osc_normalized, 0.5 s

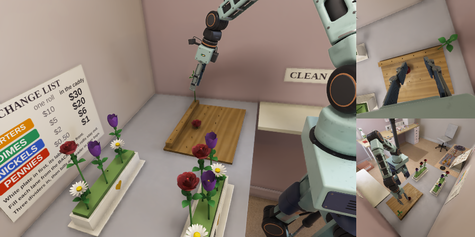R 515 -357 204, 33 4 -94, -3 -100 -5, 55. Base. Camera 252 527 615, 32 -78 -54, -94 -33 -8

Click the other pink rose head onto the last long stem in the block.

[-0.143, 0.395, -0.458, -0.034, -0.209, 0.456, 0.20, 0.000, 0.000, 0.000]
